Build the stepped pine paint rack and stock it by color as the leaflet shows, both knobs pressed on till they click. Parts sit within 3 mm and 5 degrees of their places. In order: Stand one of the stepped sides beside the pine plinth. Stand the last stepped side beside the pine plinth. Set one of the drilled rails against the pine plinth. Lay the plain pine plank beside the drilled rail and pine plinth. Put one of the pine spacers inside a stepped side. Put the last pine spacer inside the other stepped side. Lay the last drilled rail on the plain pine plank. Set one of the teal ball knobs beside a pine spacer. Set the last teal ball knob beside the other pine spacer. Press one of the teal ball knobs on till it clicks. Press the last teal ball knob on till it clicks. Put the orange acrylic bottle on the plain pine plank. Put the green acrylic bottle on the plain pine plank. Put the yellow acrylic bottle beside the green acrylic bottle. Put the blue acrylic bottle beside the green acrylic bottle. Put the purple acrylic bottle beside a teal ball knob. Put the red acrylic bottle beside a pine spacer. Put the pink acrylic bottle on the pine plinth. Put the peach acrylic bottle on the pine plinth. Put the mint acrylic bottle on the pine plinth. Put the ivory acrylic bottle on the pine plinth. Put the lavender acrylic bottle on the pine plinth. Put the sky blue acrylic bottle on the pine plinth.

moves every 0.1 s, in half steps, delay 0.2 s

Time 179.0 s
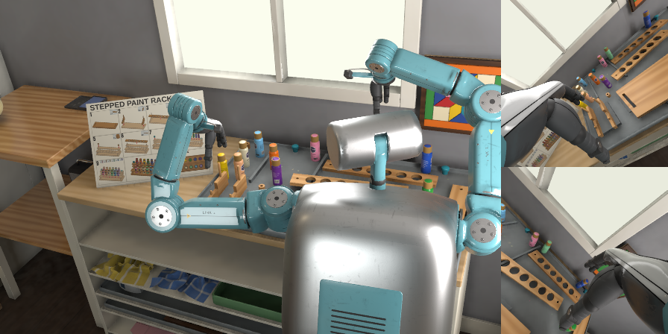C532 R570685610500600500531500595096t515488623i521606624m504606625e624662554 L451704596500600500469500405096t515512623i521394624m504394625e420718547

hold
R498494498e499504506 L500494498
R499480496e497504516 L499482496e498482498
R499462496502500498500e493498517 L499466496502500500500e497466495
R499448496e485490514 L499450496e496454501
R499446496e482486509 L498446498e497450506
R500454500e485482505 L500454502e497454504
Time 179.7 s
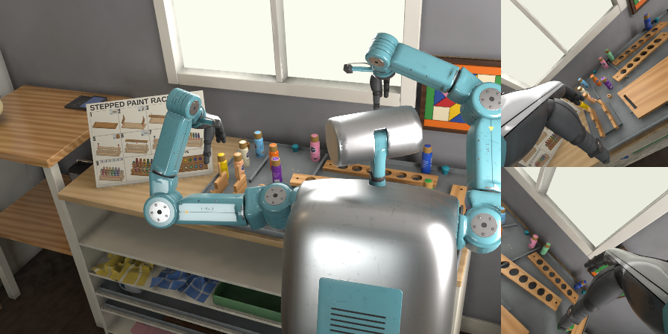C532 R570679609500600501531499595096t515488623i521606624m504606625e623663557 L451699595500600501469501405096t515512623i521394624m504394625e419714547

R500456502e486480501 L500456500e498454500
R500462502e486480501 L500458500e498458500
R500464502e487482502 L502462502e498460502
R501464504e485484503 L501462504e498460502
R501472504498500502500e489486502 L502468502e497462493
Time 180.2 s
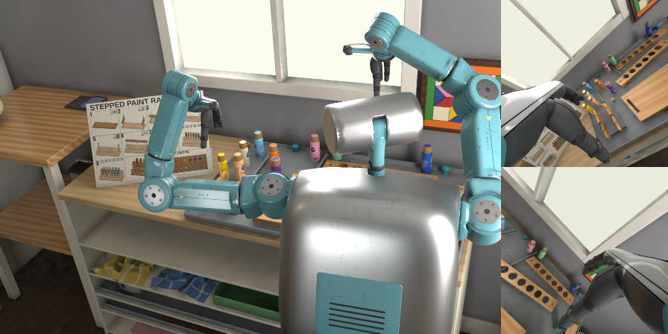C532 R570667609501600501531499595096t515488623i521606624m504606625e618658558 L451686595500600501469501405096t515512623i521394624m504394625e419702548

R503488505e495492503 L501484504498500500500e497476491
L501498504e498492498
hold
hold
hold
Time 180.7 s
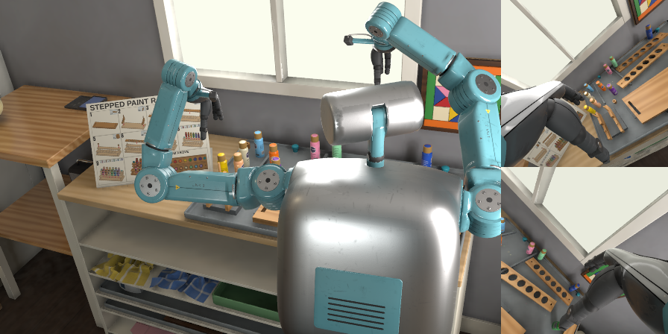C532 R570663610500600500531501595096t515488623i521606624m504606625e616655558 L451682596500600500469500405096t515512623i521394624m504394625e418694547

hold
B500501500
B499509498
B496521495
R494500501 B494534492
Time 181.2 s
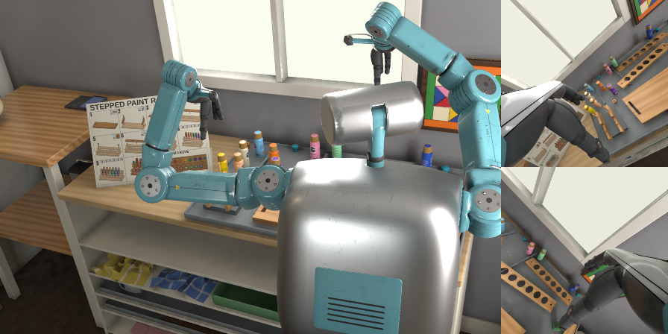C532 R570663610500600500531500595096t515488623i521606624m504606625e616655558 L451681596500600500469500405096t515512623i521394624m504394625e418694547

B493544489
B492552487
B491558486
B491561486
B491560486
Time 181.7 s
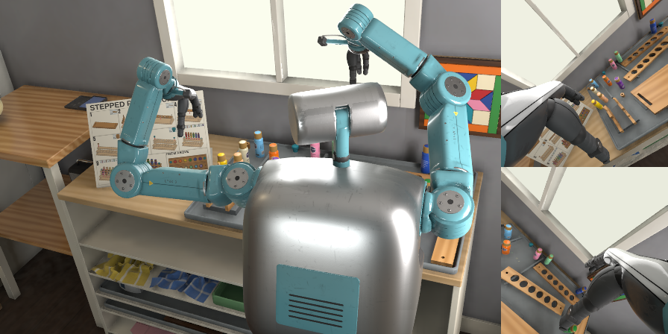C532 R552663613500600500535500594096t515488623i521606624m504606625e599655559 L433681603500600500465500406096t515512623i521394624m504394625e401694554

B491556487
B492549488
B494540490
B495530492
B497518495
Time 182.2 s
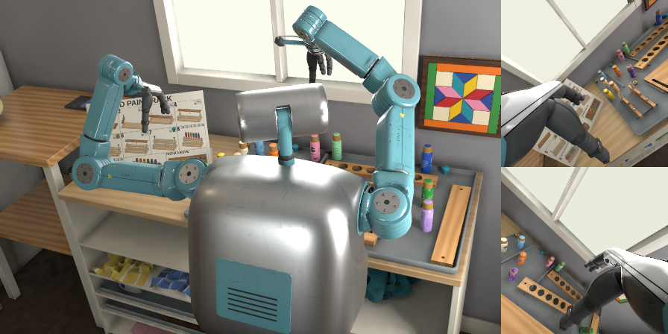C532 R527663617500600500539500592096t515488623i521606624m504606625e571655561 L407681614500600500461500408096t515512623i521394624m504394625e372694567

hold
hold
B500500500
hold
Li501500500
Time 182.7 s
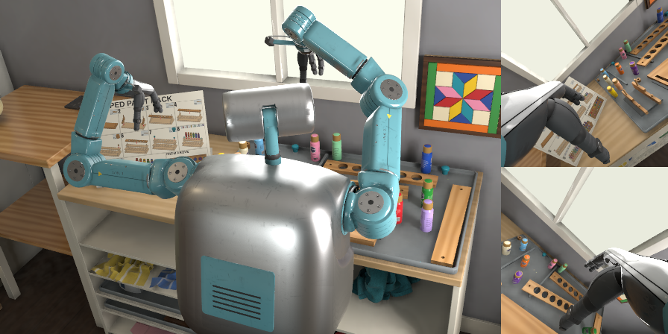C532 R523663618500600500540500591096t515488623i521606624m504606625e563655562 L403681616500600500460500409096t515512623i521394624m504394625e365694571

Li502500500m501500500
Li502500500m502500500
hold
hold
hold
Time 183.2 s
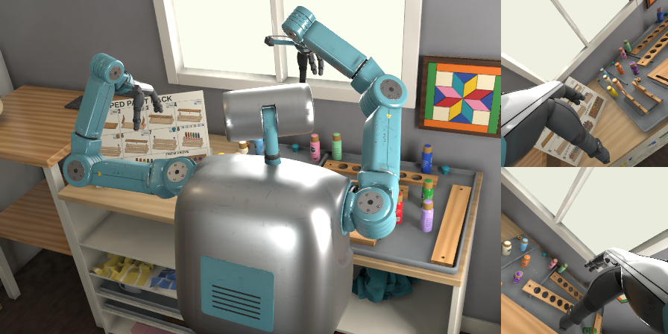C532 R523663619500600500540500591096t515488623i521606624m504606625e563655562 L403681616500600500460500409096t515512623i523395624m505394625e365694571

hold
hold
hold
Ri501500500
Ri502500500m501500500
Ri502500500m502500500
Rm502500500
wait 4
E488495
E461484
E430472
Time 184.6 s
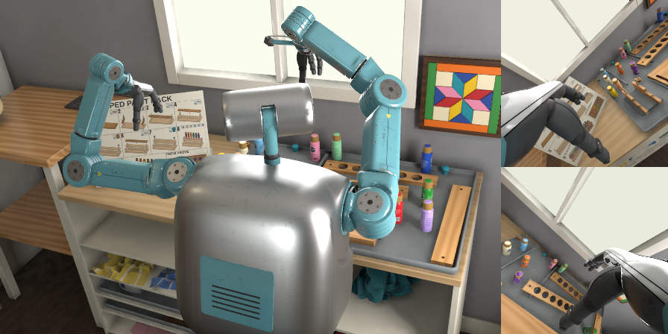C532 R522663619500600500540500591096t515488623i523606624m506606625e563655562 L403681616500600500460500409096t515512623i523394624m506394625e365694571

E409463
E408463
E428471
hold
hold
